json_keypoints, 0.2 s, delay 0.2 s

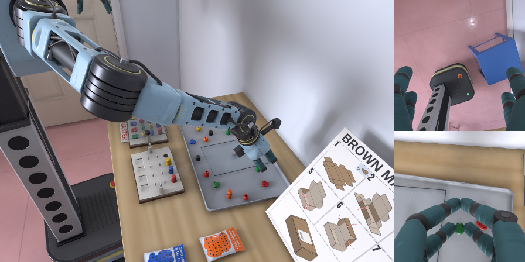R 532 -504 63, 50 -3 -86, -6 -100 0, 0, tips 19 -5 131, 19 8 131, -19 13 131, -19 -13 131. L 277 478 247, 0 0 -100, 92 -38 0, 112, tips 19 66 131, 19 -66 131, -19 -66 131, -19 66 131. Base. Camera 99 -921 660, 34 68 -65, 90 -45 1
{"right": {"points": [472.0, -500.4, 167.2, 532.8, -494.1, 63.5, 531.7, -514.0, 63.5], "thumb": [18.6, -5.0, 130.8], "index": [18.6, 7.7, 130.8], "middle": [-18.6, 13.2, 131.2], "ring": [-18.6, -12.9, 131.2]}, "left": {"points": [276.9, 477.3, 366.9, 337.5, 452.7, 246.7, 215.7, 502.7, 247.1], "thumb": [18.5, 66.1, 131.0], "index": [18.6, -66.1, 131.1], "middle": [-18.6, -66.1, 131.1], "ring": [-18.6, 66.1, 131.0]}, "base": [0.0, 0.0, 0.000]}

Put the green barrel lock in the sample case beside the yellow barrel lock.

{"right": {"points": [444.3, -491.0, 196.9, 500.1, -465.2, 93.4, 505.4, -484.5, 93.3], "thumb": [18.6, -2.4, 129.8], "index": [18.6, 3.4, 128.8], "middle": [-18.6, 6.3, 128.7], "ring": [-18.6, -6.0, 128.6]}, "left": {"points": [276.5, 477.3, 367.0, 337.2, 452.7, 246.8, 215.4, 502.7, 247.2]}, "base": [-0.2, -0.1, 0.000]}
